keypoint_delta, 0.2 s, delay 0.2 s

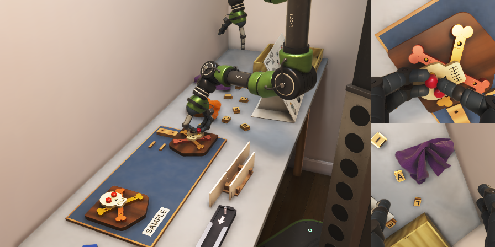R 199 576 1812, -20 95 23, -63 -31 71, 126, tips 0 -75 146, 12 74 147, -12 74 147. L 14 760 1260, -2 100 -2, -85 -2 -53, 9, tips 0 14 129, 12 -13 130, -12 -12 130. Base. Camera 815, -2 50 87, 100 4 0

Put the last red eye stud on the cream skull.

R500500500 L500505500504499502496499497t500498499i500501499m500501499 B500500500
